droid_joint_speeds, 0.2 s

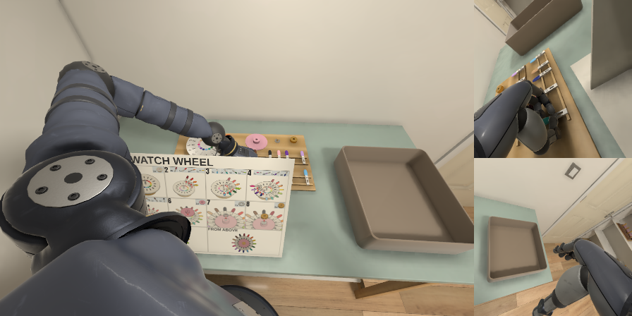R joints 103 52 -70 122 78 -98 67, 475 -183 417, 0 0 -100, 100 0 0, 96, tips 15 -12 123, 21 106 124, 4 106 125, -13 107 122, -28 104 102. L joints 75 72 -117 103 100 -16 -31, 440 308 14, -2 -4 -100, -69 72 -1, 0, tips 17 -36 106, 19 -55 108, 6 -43 71, -10 -41 63, -21 -39 57. Torso joints 720. Base. Head 43 51. Camera 106 51 645, 46 42 -78, 68 -74 0

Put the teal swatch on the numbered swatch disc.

[0.00, 0.01, 0.00, 0.01, 0.00, 0.00, 0.00, 0.00, 0.000, 0.000, 0.000, 0.000, 0.000, 0.000, 0.000, 0.000, 0.000, 0.000, 0.000, 0.000, 0.000, 0.000, 0.000, 0.08, 0.07, 0.01, 0.09, -0.09, -0.08, 0.10, 1.00, 0.000, 0.000, 0.000, 0.000, 0.000, 0.000, 0.000, 0.000, 0.000, 0.000, 0.000, 0.000, 0.000, 0.000, 0.000, 0.000, 0.000, 0.000, 0.00, 0.00, 0.00]
